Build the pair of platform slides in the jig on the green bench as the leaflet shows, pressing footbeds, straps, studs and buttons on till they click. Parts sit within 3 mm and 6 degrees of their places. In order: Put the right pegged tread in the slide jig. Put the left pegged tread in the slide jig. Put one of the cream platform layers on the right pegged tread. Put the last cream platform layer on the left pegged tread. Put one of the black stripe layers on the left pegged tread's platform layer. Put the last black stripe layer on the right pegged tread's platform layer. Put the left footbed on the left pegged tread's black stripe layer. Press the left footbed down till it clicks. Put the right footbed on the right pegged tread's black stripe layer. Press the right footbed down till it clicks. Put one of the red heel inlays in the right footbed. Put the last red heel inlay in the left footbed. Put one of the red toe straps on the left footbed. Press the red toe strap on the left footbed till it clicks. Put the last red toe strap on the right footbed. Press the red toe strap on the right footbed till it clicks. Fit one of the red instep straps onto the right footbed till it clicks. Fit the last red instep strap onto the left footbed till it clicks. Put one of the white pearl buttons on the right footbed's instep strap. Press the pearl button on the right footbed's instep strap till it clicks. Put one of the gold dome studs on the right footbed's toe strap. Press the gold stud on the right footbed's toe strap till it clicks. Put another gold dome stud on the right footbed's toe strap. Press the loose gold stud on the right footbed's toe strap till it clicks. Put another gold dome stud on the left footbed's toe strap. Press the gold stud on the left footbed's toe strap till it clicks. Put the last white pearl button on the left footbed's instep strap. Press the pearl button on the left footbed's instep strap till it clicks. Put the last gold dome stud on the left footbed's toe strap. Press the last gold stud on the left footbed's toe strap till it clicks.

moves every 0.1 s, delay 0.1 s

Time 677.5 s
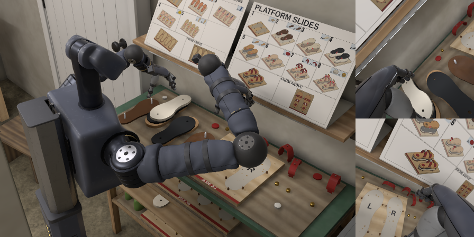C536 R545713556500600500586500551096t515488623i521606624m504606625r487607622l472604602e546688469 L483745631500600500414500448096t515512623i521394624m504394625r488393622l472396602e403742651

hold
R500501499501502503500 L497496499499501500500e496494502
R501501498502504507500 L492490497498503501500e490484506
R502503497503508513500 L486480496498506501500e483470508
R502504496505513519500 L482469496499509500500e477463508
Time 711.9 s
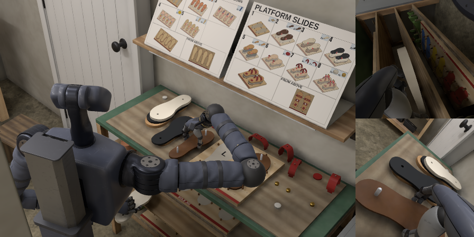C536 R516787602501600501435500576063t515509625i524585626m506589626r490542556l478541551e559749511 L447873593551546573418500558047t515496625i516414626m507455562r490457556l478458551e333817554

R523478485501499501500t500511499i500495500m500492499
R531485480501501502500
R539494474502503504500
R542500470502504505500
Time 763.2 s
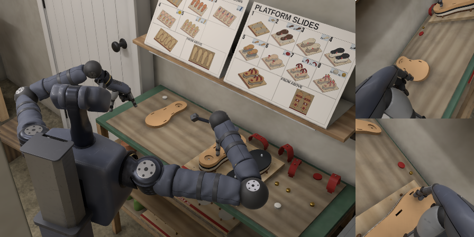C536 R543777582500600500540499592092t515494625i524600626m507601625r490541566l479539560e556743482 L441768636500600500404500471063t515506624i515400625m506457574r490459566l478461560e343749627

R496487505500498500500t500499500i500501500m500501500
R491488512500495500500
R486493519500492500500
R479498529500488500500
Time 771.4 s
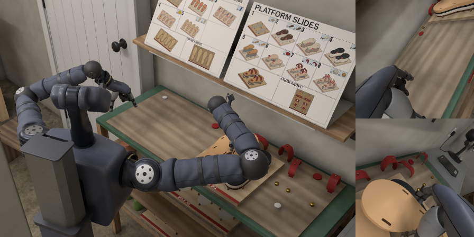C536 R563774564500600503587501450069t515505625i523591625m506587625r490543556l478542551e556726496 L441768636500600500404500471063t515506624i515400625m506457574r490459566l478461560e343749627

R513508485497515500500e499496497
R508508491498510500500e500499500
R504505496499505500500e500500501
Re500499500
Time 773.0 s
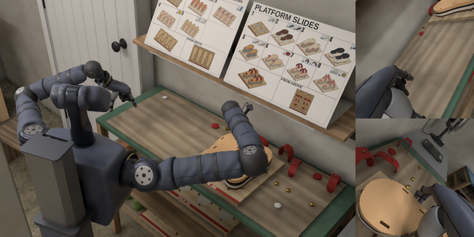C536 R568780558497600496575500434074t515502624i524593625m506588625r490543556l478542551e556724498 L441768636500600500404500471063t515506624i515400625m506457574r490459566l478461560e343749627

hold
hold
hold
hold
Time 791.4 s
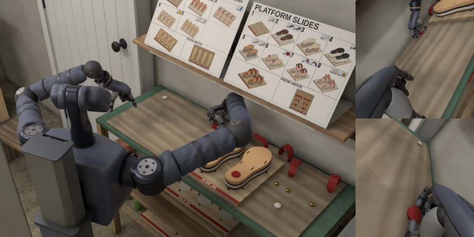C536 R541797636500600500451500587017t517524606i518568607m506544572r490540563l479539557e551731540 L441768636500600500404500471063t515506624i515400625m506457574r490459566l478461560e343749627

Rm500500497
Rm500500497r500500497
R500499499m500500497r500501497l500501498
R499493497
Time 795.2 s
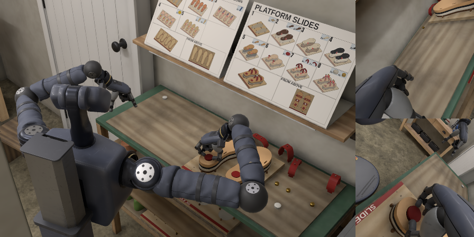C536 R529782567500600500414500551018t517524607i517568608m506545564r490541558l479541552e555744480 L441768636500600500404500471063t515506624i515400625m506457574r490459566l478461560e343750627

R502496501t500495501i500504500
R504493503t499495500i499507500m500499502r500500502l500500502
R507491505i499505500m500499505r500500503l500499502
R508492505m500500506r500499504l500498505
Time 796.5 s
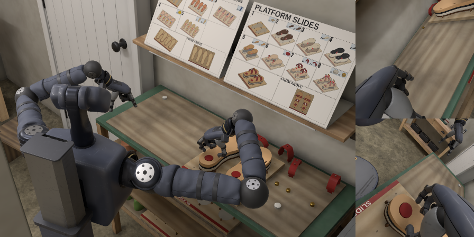C536 R532778569500600500414500551045t518509618i517589622m505548598r491540565l479539559e555742482 L441768636500600500404500471063t515506624i515400625m506457574r490459566l478461560e343750627

Rt501479505i505514504m501552528
Rt499489500i505504500m502538508
Rt498495499i504502500m501520500
hold
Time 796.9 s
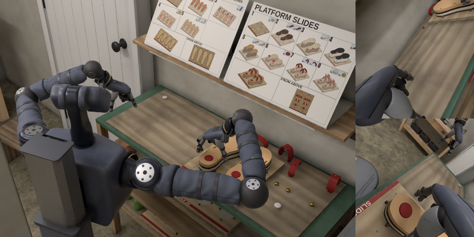C536 R532778569500600501414500551096t516489623i523604625m506603625r490540566l479539559e555742482 L441768636500600500404500471063t515506624i515400625m506457574r490459566l478461560e343750627

Rm500503500
hold
R500499500
R502493502501501500500
R505488504503502499500
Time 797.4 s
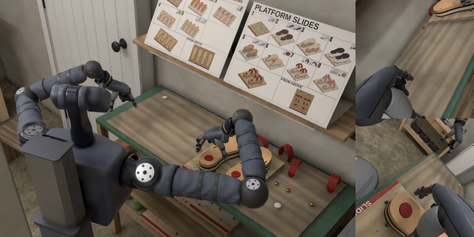C536 R532777570500600501414499552096t515487623i524606624m506606625r490540566l479539559e556742482 L441768636500600500404500471063t515506624i515400625m506457574r490459566l478461560e343750627

R511489508507504497500
R517492514511507495500
R525495521515510494500
R531497527518511492500
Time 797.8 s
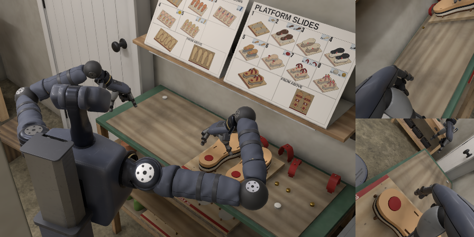C536 R540773576507598516420496560096t515487623i524606624m506606625r490540566l479539559e555743480 L441768636500600500404500471063t515506624i515400625m506457574r490459566l478461560e343750627

R535499530519512490500
R536500532519512489500
R538502533517511490500
R539504532513509491500
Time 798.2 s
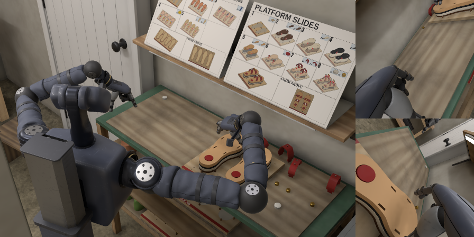C536 R556773591526589538430490571096t515487623i524606624m506606625r490540566l479539559e555744480 L441768636500600500404500471063t515506624i515400625m506457574r490459566l478461560e343750627

R542510528508506493500e503490515
R544514522503503496500e504485520
R542511515496501497500e505483526
R537507509491500498500
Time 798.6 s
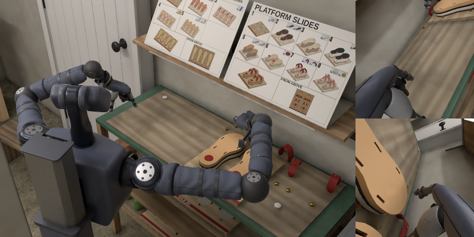C536 R575777600534585540434492574096t515487623i524606624m506606625r490540566l479539559e557738489 L441768636500600500404500471063t515506624i515400625m506457574r490459566l478461560e343750627

R525506505491500499500
R514506502494500499500
R506503500
hold
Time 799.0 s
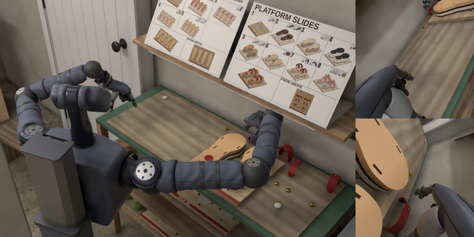C536 R583780601535588532433500574096t515487623i524606624m506606625r490540566l479539559e558735496 L441768636500600500404500471063t515506624i515400625m506457574r490459566l478461560e343750627

hold
hold
R499502502
R499504503499501500500
R499507503
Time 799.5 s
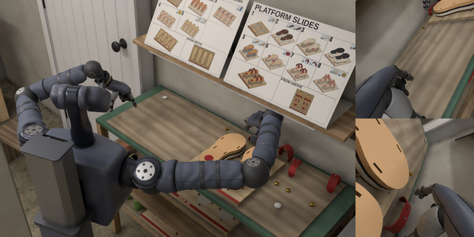C536 R583780602535588532433500575096t515487623i524606624m506606625r490540566l479539559e558735497 L441768636500600500404500471063t515506624i515400625m506457574r490459566l478461560e343750627

R499510503
R499513502
R499515500
R500515499
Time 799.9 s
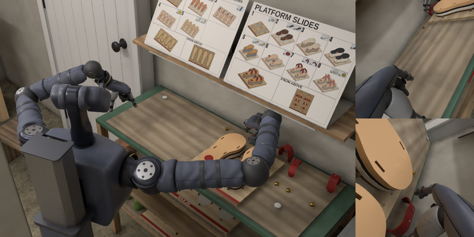C536 R582785603535588531434500575096t515487623i524606624m506606625r490540566l479539559e558736498 L441768636500600500404500471063t515506624i515400625m506457574r490459566l478461560e343750627

R500513500t500504501i500492501m500496500
R500509500t500505501i500491501m500495500
R500506500t500505501
Rt500507501i500494500m500495500
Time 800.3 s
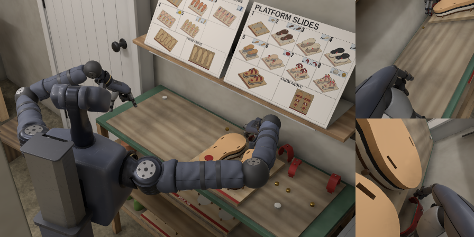C536 R582790603535588531434500575094t515491624i524598625m506602625r490540566l479539559e558737498 L441768636500600500404500471063t515506624i515400625m506457574r490459566l478461560e343750627

Rt500507500i500494500m500495500
Rt500506500i500494500m500495500
Rt500499500i500499500m500495500
Rt500499501m500495500
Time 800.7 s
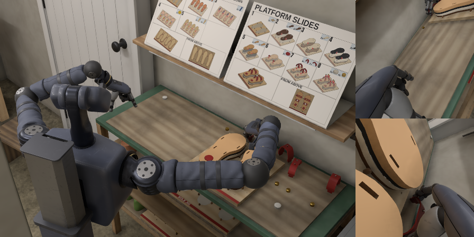C536 R582790603535588531434500575085t515496624i524594625m506597625r490540566l479539559e558737498 L441768636500600500404500471063t515506624i515400625m506457574r490459566l478461560e343750627

Rm500495500
Rm500495500
Rt500504501i499497501m500499500
Rt500509502i499495501m500498500r500500499l500500499
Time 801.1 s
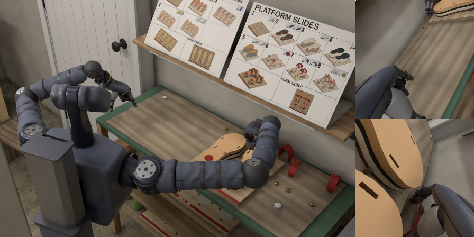C536 R582790603535588531434500575086t515493624i524594625m506593625r490540566l479539559e558737498 L441768636500600500404500471063t515506624i515400625m506457574r490459566l478461560e343750627

Rt500514502i499493501m500496500r500500497l500500497
Rt501514502m500495500
Rr500500497
Rr500500497l501501497
hold
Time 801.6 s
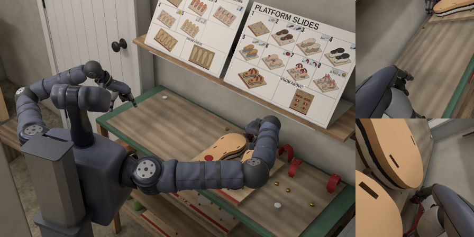C536 R582790603535588531434500575083t515495625i524593626m506593625r491540561l479539555e558737498 L441768636500600500404500471063t515506624i515400625m506457574r490459566l478461560e343750627

Rr500500497
Rr500500497l500500498
R499499500
R497492499501501500500
R494484499503501499500t500512502r499501498l500501498
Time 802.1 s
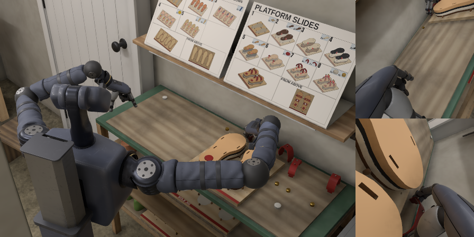C536 R582789603536588531434500576083t515495625i524593626m506593625r491540558l479540553e558737497 L441768636500600500404500471063t515506624i515400625m506457574r490459566l478461560e343750627

R487475497506502498500
R479470494509504497500
R471468489510504497500
R465470484508502498500i500493500r500502499l500501500
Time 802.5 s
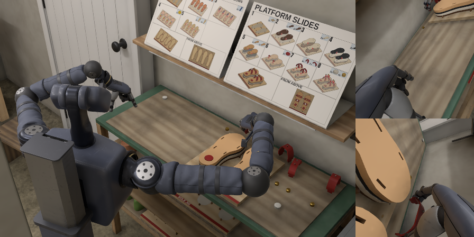C536 R574777600541583539438494578083t515495625i524593626m506593625r490541557l479541551e557740487 L441768636500600500404500471063t515506624i515400625m506457574r490459566l478461560e343750627

R462477480501499500500
R462485479494495502500
R466493482490493503500
R471499486490493503500
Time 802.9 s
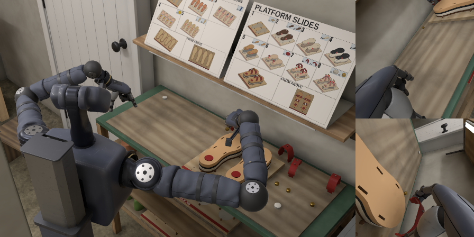C536 R558770592538585537434496575083t515495625i524593625m506593625r490542556l478542551e555743480 L441768636500600500404500471063t515506624i515400625m506457574r490459566l478461560e343750627

R480505491492495502500
R488507496495497502500
R495506499
hold
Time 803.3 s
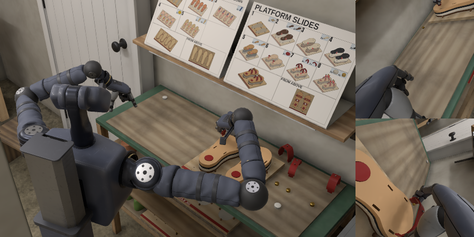C536 R551772589534588532430500572083t515495625i524593625m506593625r490542556l478542551e555743481 L441768636500600500404500471063t515506624i515400625m506457574r490459566l478461560e343750627

R500500499
hold
hold
R499500502501500499500
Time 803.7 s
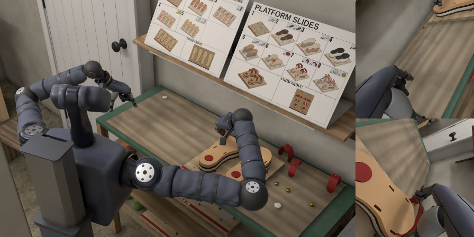C536 R551772589534588532430500572083t515495625i524593625m506593625r490542556l478542551e555743481 L441768636500600500404500471063t515506624i515400625m506457574r490459566l478461560e343750627

R498502503502500498500
R498504502
R499505500
R500505500
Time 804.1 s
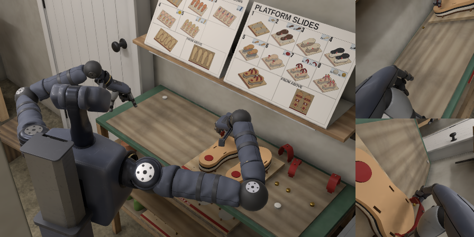C536 R551773590535587534430500572083t515495625i524593625m506593625r490542556l478542551e555743480 L441768636500600500404500471063t515506624i515400625m506457574r490459566l478461560e343750627

R500505500
R500505500
R500505500
R500505500
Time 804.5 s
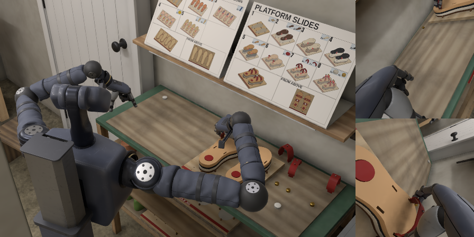C536 R551775590535587534430500572083t514495625i524593625m506593625r490542556l478542551e555744480 L441768636500600500404500471063t515506624i515400625m506457574r490459566l478461560e343750627

R500506500t501511501r500501500
hold
R501505500
hold
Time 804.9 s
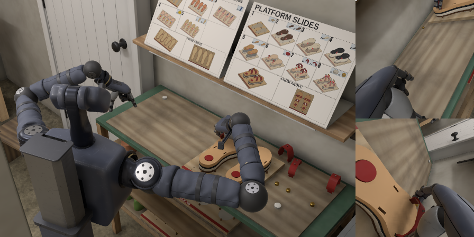C536 R551776590536587534430500572083t513495624i524592625m506593625r490543556l478542551e555744480 L441768636500600500404500471063t515506624i515400625m506457574r490459566l478461560e343750627

Rt503512502
hold
hold
R501501500
R501498500
